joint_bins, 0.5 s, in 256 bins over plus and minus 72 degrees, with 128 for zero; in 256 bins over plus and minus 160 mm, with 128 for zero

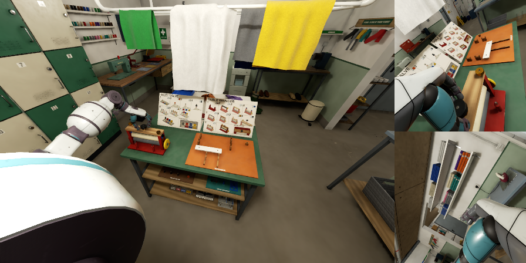R joints -29 20 49 136 53 -12 87, 397 -562 411, 91 39 15, 39 -92 3, 119, tips 21 -14 152, 30 130 154, 6 130 155. L joints 2 62 32 76 87 -76 -53, 491 807 197, 0 1 -100, -91 41 0, 45, tips 22 -26 153, 30 -91 155, 6 -92 154. Torso joints 541. Base. Head 37 39. Camera 133 52 750, 62 47 -63, 61 -79 0

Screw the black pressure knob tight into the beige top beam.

128 128 128 128 128 128 128 255 128 128 128 128 128 128 128 128 128 114 120 138 152 88 145 203 97 128 128 128 128 128 128 128 128 128 128 128 128 128 128 128
